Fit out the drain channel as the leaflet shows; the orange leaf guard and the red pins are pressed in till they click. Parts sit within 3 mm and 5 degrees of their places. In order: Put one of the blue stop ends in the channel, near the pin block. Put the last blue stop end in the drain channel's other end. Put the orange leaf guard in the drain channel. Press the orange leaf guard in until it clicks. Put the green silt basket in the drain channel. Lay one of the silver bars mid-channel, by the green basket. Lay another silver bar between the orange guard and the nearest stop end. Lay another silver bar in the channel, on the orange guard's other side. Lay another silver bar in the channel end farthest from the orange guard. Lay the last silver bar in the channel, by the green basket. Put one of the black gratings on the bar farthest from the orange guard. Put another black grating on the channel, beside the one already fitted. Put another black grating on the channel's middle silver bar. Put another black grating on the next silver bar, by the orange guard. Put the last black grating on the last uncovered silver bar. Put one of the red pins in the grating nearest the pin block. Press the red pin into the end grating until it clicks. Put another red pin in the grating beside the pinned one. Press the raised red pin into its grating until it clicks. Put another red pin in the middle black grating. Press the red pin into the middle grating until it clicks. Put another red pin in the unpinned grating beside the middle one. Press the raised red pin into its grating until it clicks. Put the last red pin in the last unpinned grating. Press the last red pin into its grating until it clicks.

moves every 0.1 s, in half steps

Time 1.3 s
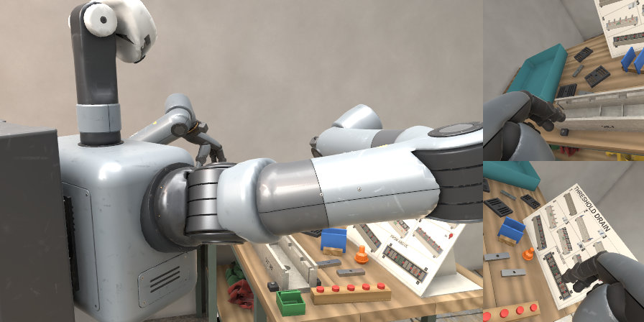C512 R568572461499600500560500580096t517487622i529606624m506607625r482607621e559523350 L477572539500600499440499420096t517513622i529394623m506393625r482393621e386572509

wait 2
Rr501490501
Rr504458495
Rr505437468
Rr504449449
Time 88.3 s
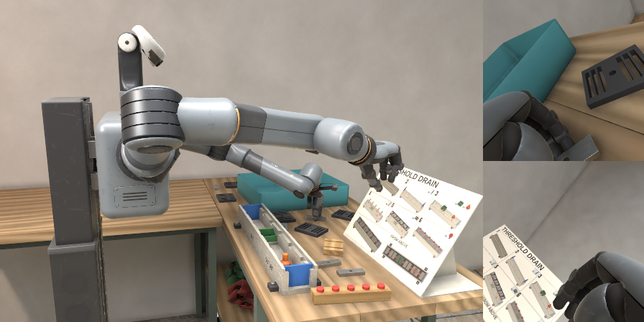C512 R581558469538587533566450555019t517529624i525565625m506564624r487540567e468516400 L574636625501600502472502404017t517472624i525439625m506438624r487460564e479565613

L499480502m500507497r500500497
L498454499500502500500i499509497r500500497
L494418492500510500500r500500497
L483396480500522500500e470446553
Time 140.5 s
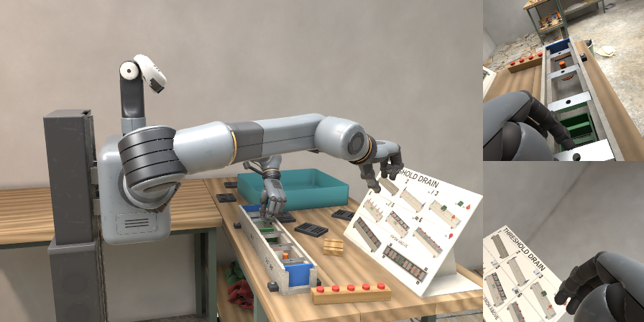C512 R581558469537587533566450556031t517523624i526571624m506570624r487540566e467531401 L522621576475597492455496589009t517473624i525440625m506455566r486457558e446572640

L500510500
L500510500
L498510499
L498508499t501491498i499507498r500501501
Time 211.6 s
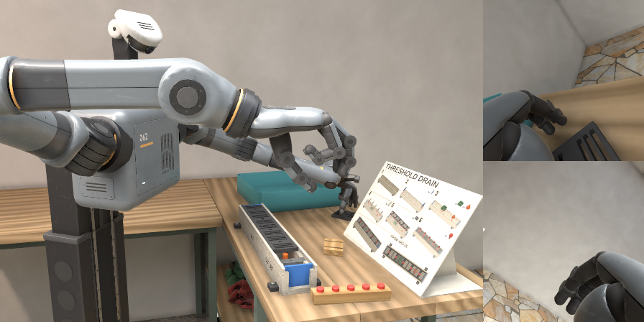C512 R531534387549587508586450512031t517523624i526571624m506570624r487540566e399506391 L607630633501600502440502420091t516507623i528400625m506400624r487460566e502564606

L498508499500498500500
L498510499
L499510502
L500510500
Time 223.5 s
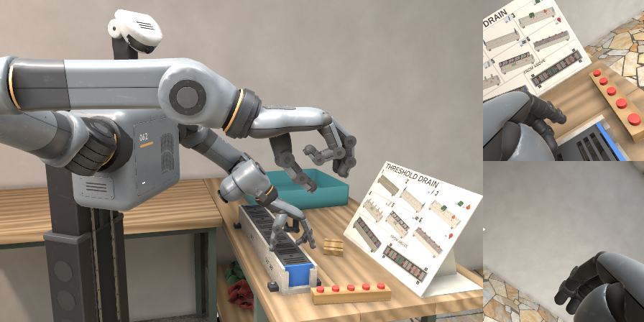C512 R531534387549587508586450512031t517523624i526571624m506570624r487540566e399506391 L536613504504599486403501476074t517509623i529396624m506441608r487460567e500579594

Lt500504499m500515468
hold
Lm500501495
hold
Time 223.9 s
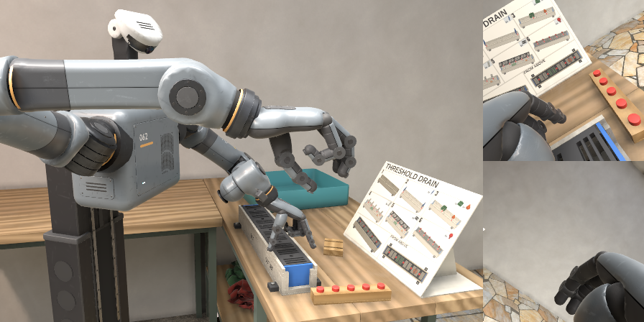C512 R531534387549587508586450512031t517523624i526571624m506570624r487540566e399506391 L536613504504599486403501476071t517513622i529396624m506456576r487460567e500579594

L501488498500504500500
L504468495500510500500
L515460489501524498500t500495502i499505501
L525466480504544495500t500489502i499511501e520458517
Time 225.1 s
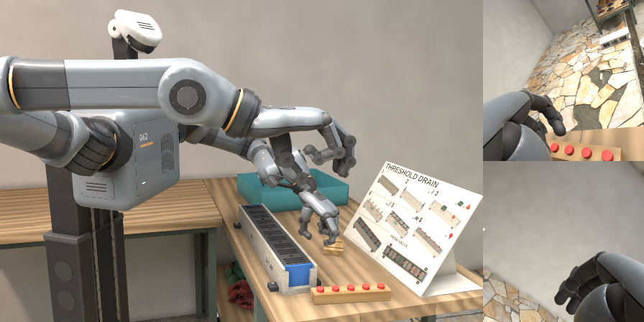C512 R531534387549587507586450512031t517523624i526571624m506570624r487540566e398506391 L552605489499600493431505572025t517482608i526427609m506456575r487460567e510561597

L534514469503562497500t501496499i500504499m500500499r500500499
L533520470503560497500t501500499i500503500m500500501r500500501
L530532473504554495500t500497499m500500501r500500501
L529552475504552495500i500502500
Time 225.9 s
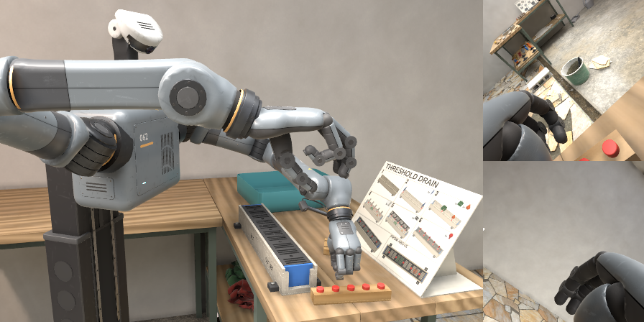C512 R531534387549587508586450512031t517523624i526571624m506570624r487540566e398506391 L563624480500600498488502599012t517474607i526436607m506456573r487460565e519560581

L499528502t500502501
hold
hold
hold
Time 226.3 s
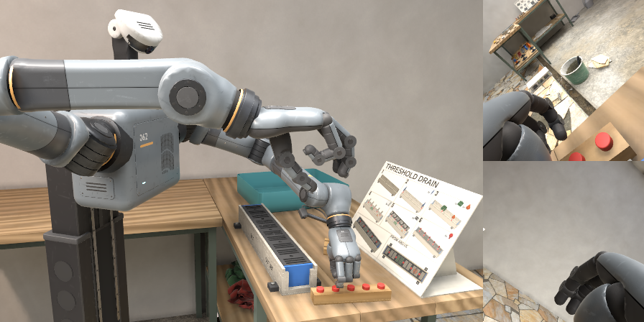C512 R531534387549587508586450512031t517523624i526571624m506570624r487540566e399506391 L563628480500600498488502599016t517476608i526431609m506456575r487460567e518562580

L500502500
L500506500
L497510500
L499510502
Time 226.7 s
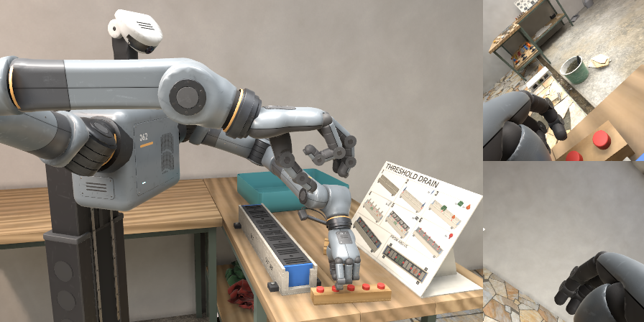C512 R531534387549587508586450512031t517523624i526571624m506570624r487540566e399506391 L563630480500600498488502599016t517476608i526431609m506456575r487460567e518562580

L500510500
L500510500
L500510500
L500510500
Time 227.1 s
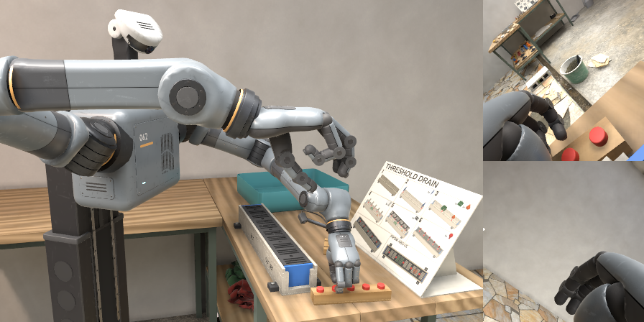C512 R531534387549587508586450512031t517523624i526571624m506570624r487540566e399506391 L563632480500600497488502599016t517476608i526431609m506456575r487460567e518563580

L500510500
L499510502
L499510502
L500512500
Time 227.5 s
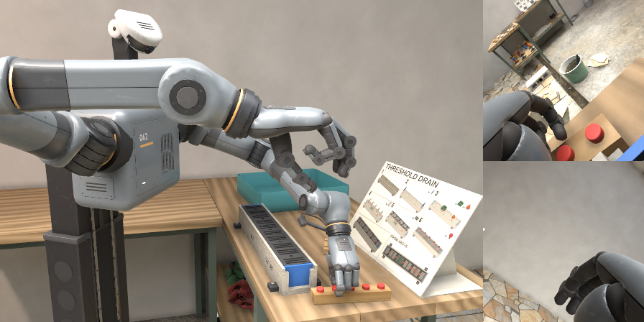C512 R531534387549587508586450512031t517523624i526571624m506570624r487540566e399506391 L563634480500600497488502599016t517476608i526431609m506456575r487460567e517564579

L500510500
L500498500
L500498500
hold
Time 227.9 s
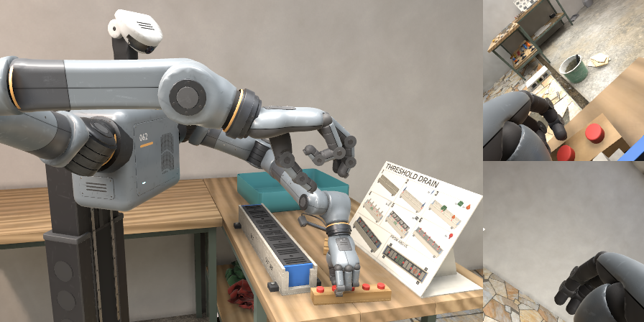C512 R531534387549587508586450512031t517523624i526571624m506570624r487540566e399506391 L563634480500600498488502599016t517476607i526431609m506456575r487460567e517564579

hold
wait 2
Lt500495500i500505500
hold
Li500505500
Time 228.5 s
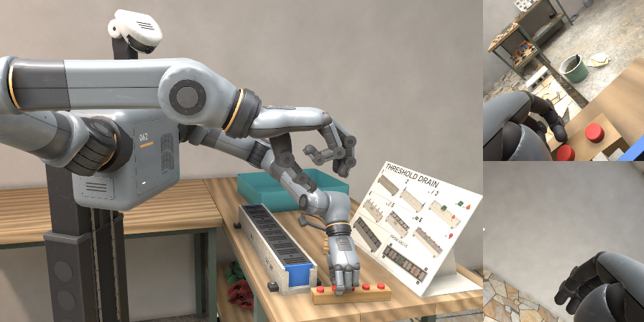C512 R531534387549587508586450512031t517523624i526571624m506570624r487540566e399506391 L563634480500600498488502599011t517473608i526435609m506456575r487460567e517564579

Li500505500
Lt500499500i500505500
Lt500499500i500505500
Li500501500
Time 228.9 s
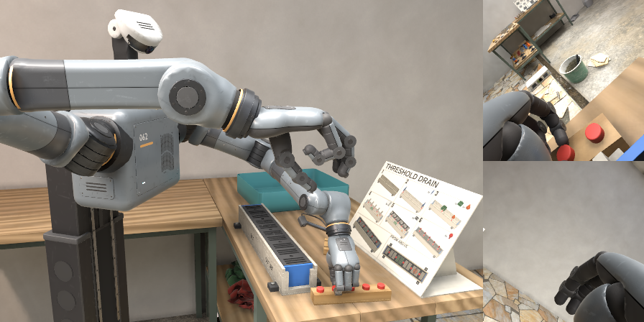C512 R531534387549587508586450512031t517523624i526571624m506570624r487540566e399506391 L563634480500600498488502599007t518471608i525440609m506456575r487460567e517564579

Lt500500499i500501499m500500499r500500499
Lt500497499i500503498m500500497r500500497
hold
L500494500t501496499i500504499m500500497r500500497
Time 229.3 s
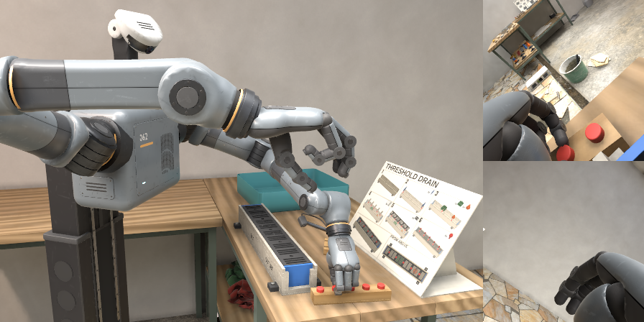C512 R531534387549587508586450512031t517523624i526571624m506570624r487540566e399506391 L563634480500600498488502599006t517470607i525441608m506456573r487460564e517564579

L500482500t501496499i500504499m500500497r500500497
L500470500t501495498i500505498m500500497r500500497
L499462502m500500497r500500497
L497446503500502500500m500500497r500500497
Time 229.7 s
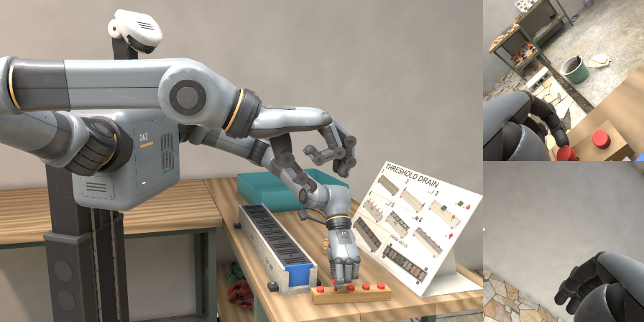C512 R531534387549587508586450512031t517523624i526571624m506570624r487540566e399506391 L563628480500600498488502599005t517470607i525441609m506456569r487460561e518562581

L493420505500506500500m500500497
L480404517500516500500m500500497r500499497
L453410539501534498500
L430434561500552500500t501495499m500500497
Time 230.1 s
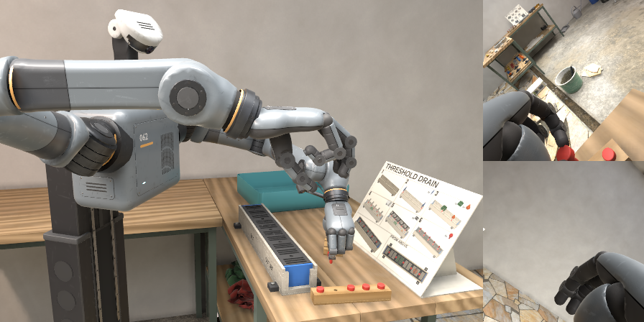C512 R531534387549587508586450512031t517523624i526571624m506570624r487540566e399506391 L558610484501600498502502600005t517470607i525441609m506456565r487459557e518554587

L415466575502564501500m500499498r500499499e479472556
L415496575502564501500e477482549
L428522563500554503500e480498533
L448534545500538503500
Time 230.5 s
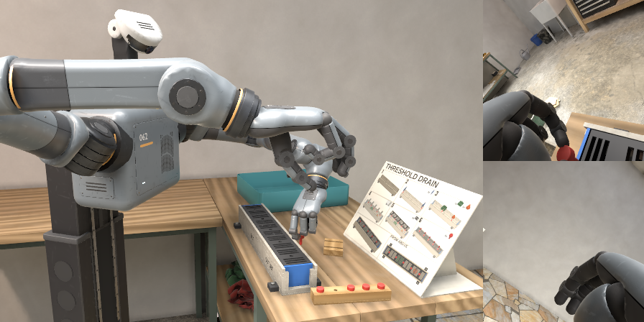C512 R531534387549587508586450512031t517523624i526571624m506570624r487540566e399506391 L540607500500600497545502589006t517470608i525441609m506455563r486458556e513550598

L473538522502520501500
L489534507502508501500
hold
L499504502
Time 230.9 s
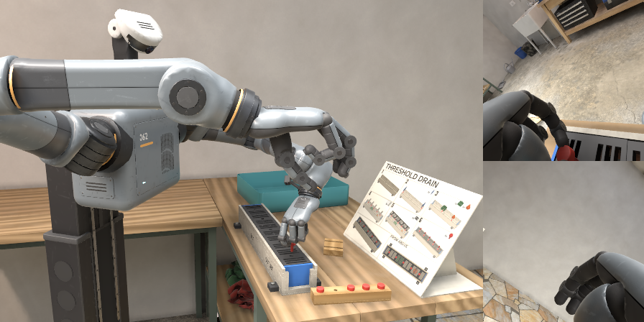C512 R531534387549587508586450512031t517523624i526571624m506570624r487540566e399506391 L537613502499600498553502585006t517470608i525441609m506455563r486458556e512552599

hold
hold
L500502500t501493497i499507496
L500506500t502491496i499509495
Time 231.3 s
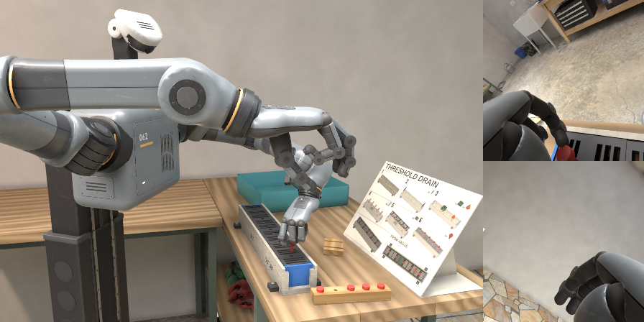C512 R531534387549587508586450512031t517523624i526571624m506570624r487540566e399506391 L537613503499600498553502585006t517470607i525441609m506455563r486458556e512552599

L499510502
L499510502t502490496i499510495
L499510502r500499500
L499510502
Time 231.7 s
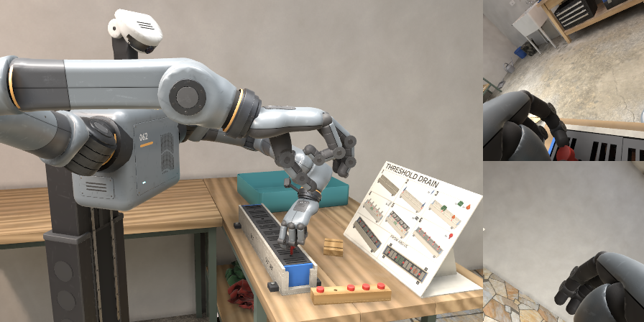C512 R531534387549587508586450512031t517523624i526571624m506570624r487540566e399506391 L536616503499600498553502585005t516470607i525441609m506455563r486457556e511553599

L500508500
L500506500
L500506500
L500506500
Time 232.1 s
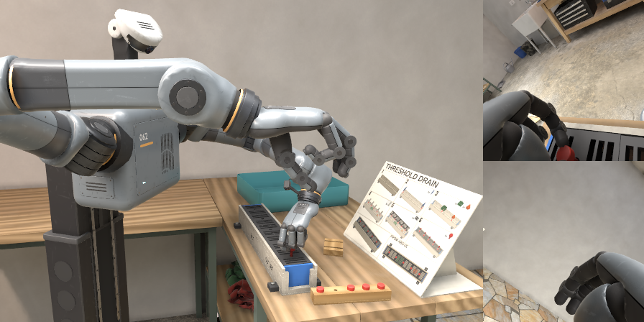C512 R531534387549587508586450512031t517523624i526571624m506570624r487540566e399506391 L536617503499600498553502585005t516470607i525441609m506455563r486457556e511554599

L500506500
L500508500
L500510500
L500512500
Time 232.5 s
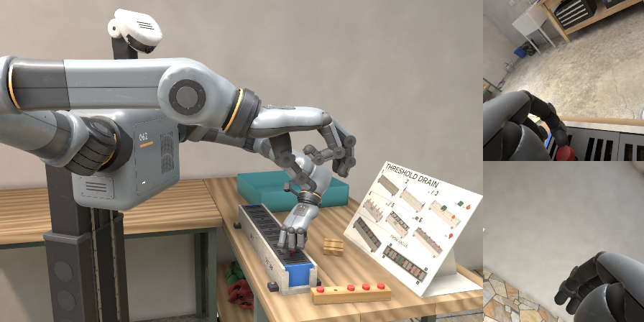C512 R531534387549587508586450512031t517523624i526571624m506570624r487540566e399506391 L536619503499600498553502585005t516470607i525441609m506455563r486457556e511555599

L500500500
hold
hold
hold
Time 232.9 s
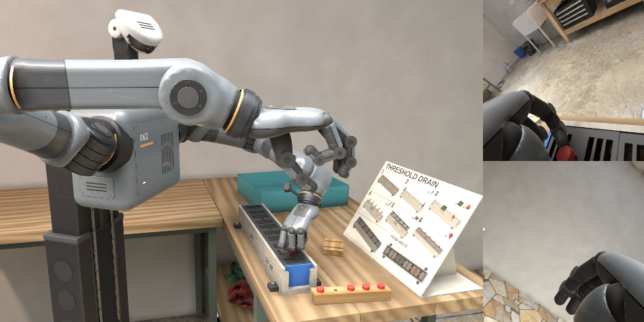C512 R531534387549587508586450512031t517523624i526571624m506570624r487540566e399506391 L537619503499600498553502585005t516470608i525441609m506455563r486457556e511555599

hold
hold
hold
hold
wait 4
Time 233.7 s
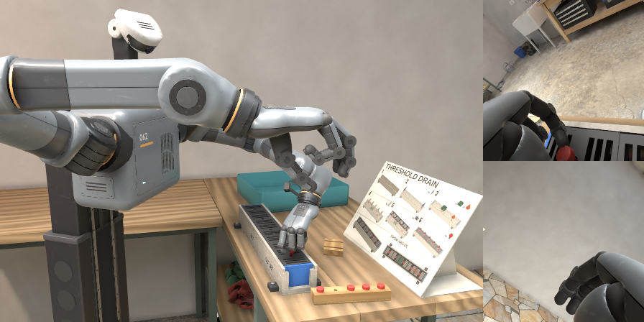C512 R531534387549587508586450512031t517523624i526571624m506570624r487540566e399506391 L536618503499600498553502585005t516470608i525441609m506455563r486457556e511555599

hold
hold
Lt503490496i499510494
hold
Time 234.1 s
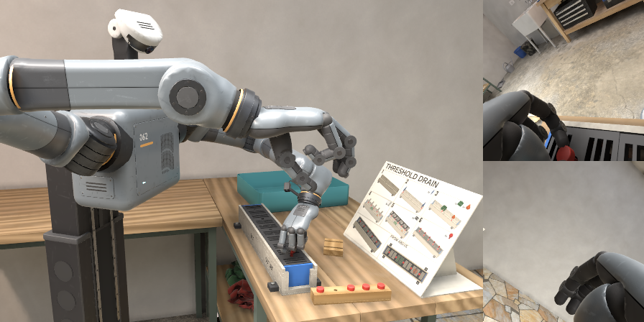C512 R531534387549587508586450512031t517523624i526571624m506570624r487540566e399506391 L537618503499600498553502585005t516470608i525441609m506455563r486457556e511555599

hold
hold
hold
L499502502
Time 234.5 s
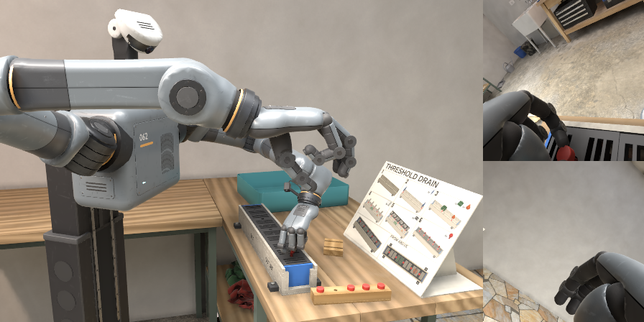C512 R531534387549587508586450512031t517523624i526571624m506570624r487540566e399506391 L537618503499600498553502585005t517470608i525441609m506455563r486457556e511555599

L499506502
L499510502
L499514502
L502514501
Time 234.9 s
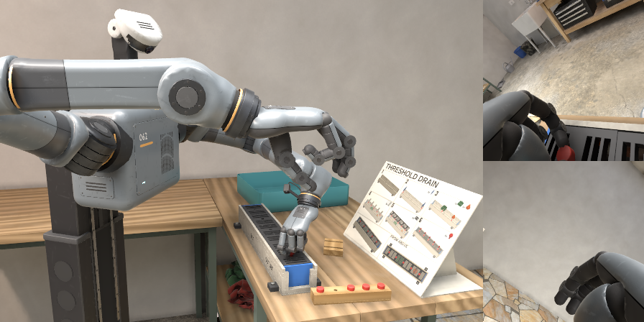C512 R531534387549587508586450512031t517523624i526571624m506570624r487540566e399506391 L536620503499600498553502585005t517470607i525441609m506455563r486457556e511555599

L500514500
L499516502
L500518503
L500516503
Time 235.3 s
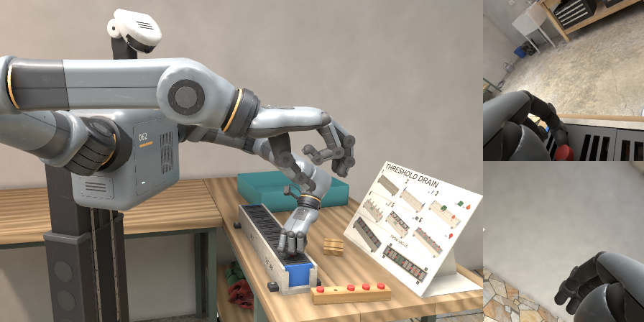C512 R531534387549587508586450512031t517523624i526571624m506570624r487540566e399506391 L537621503499600498553502585004t516469606i525442608m506455563r486457556e511556598

Lt503491498
hold
hold
L499504502t502494499i499506498
L499498502t501499500i500502500
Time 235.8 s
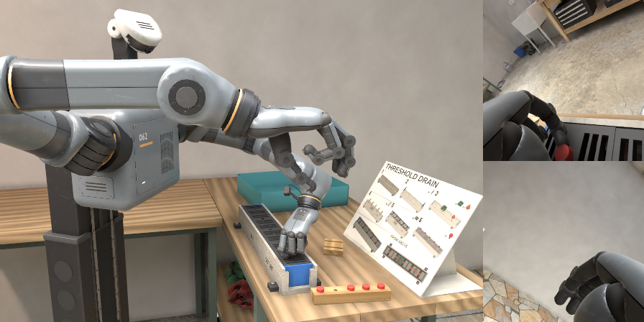C512 R531534387549587508586450512031t517523624i526571624m506570624r487540566e399506391 L537621503499600498553502585005t516469607i525442608m506455563r486457556e511556598

L500498503t500501500i500499500
L500498503t500501499i500499499
Lt500502500i500498499
Lt500503500i500498499
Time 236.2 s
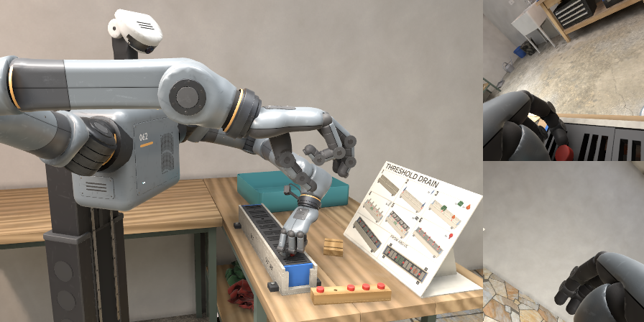C512 R531534387549587508586450512031t517523624i526571624m506570624r487540566e399506391 L537621503499600498553502585008t516471607i525439608m506455563r486457556e511556599

Lt501508500i501491500m500501503r500501502
Lt501506501m500500506r500501505
Lt501503501m500500506r500501505
Li500498501m500500506r500501505
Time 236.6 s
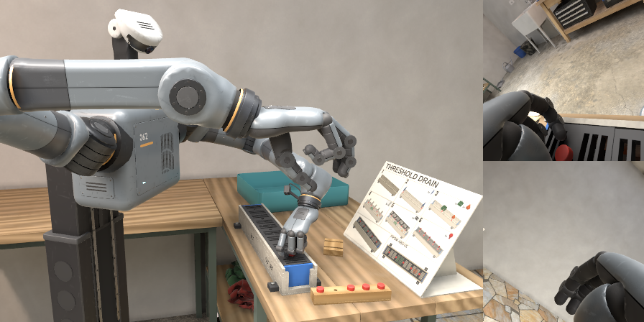C512 R531534387549587508586450512031t517523624i526571624m506570624r487540566e399506391 L537621503499600498553502585018t517478607i526431608m506455569r487458561e511556599

Lm500501505r500501505
L500498500m500501504r500501504
Lm500500503r500501503
hold
Lm500500501
